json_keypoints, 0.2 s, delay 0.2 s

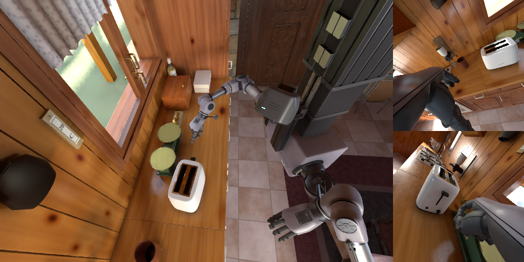R 446 -323 175, 17 11 -98, 80 57 20, 0, tips 33 78 94, 26 110 121, 5 40 64, -11 38 58, -27 36 54. L 221 309 438, 0 0 -100, -100 0 0, 96, tips 15 12 123, 26 -105 124, 5 -106 125, -16 -106 122, -40 -102 103. Base. Camera 487 400 1213, -3 -59 -80, -97 21 -11
{"right": {"points": [426.2, -336.1, 292.3, 438.3, -328.3, 172.8, 454.2, -316.9, 176.8], "thumb": [32.8, 78.4, 94.2], "index": [26.4, 109.8, 121.2], "middle": [5.0, 40.1, 64.2], "ring": [-11.3, 37.9, 58.3], "little": [-26.9, 36.3, 54.3]}, "left": {"points": [221.0, 309.1, 558.0, 162.9, 309.3, 438.0, 278.9, 309.4, 437.9], "thumb": [15.0, 12.0, 123.1], "index": [25.9, -105.4, 124.4], "middle": [5.0, -106.2, 125.3], "ring": [-16.1, -106.3, 121.7], "little": [-39.7, -102.0, 103.2]}, "base": [0.0, 0.0, 0.000]}

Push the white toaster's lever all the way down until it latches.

{"right": {"points": [416.6, -275.2, 296.5, 450.7, -265.9, 181.4, 464.2, -252.8, 188.2], "thumb": [32.7, 78.3, 94.2], "index": [26.2, 109.8, 121.2], "middle": [5.0, 39.6, 64.5], "ring": [-11.1, 37.9, 58.2], "little": [-26.6, 36.4, 54.2]}, "left": {"points": [221.0, 309.1, 558.1, 162.9, 309.3, 438.2, 278.9, 309.4, 438.0]}, "base": [-0.1, -0.3, 0.000]}
